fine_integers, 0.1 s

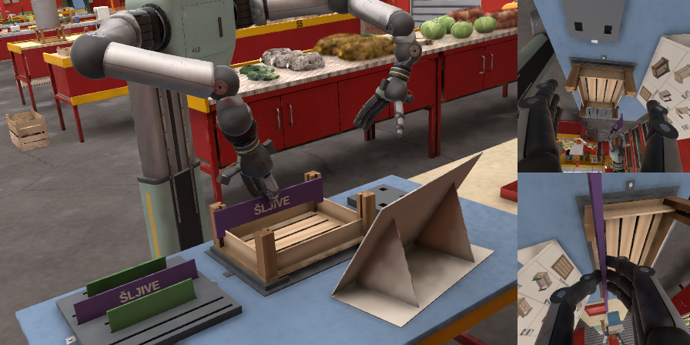R 538 -299 210, 2 38 -92, -93 35 12, 0, tips 0 -10 145, 23 7 146, 0 8 146, -23 8 147. L 601 176 252, -18 -48 -86, 94 -35 -1, 126, tips 0 76 145, 23 -74 147, 0 -74 147, -23 -74 147. Base. Camera 1294 -1302 722, -58 74 -34, 81 58 -10
53777,-29927,21040,-16088,23716,4543,0,0,-980,14472,2303,715,14640,0,779,14647,-2303,849,14679,60145,17594,25235,22721,15883,-6336,12610,0,7557,14509,2303,-7383,14679,0,-7436,14677,-2303,-7419,14683,0,0,0

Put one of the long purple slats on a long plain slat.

55790,-24926,21035,-16077,23707,4688,0,0,1656,12921,2303,-466,14080,0,-604,13965,-2303,-663,14001,60126,17599,25198,22723,15890,-6350,12610,0,7544,14516,2303,-7381,14683,0,-7429,14682,-2303,-7414,14688,-3,10,4
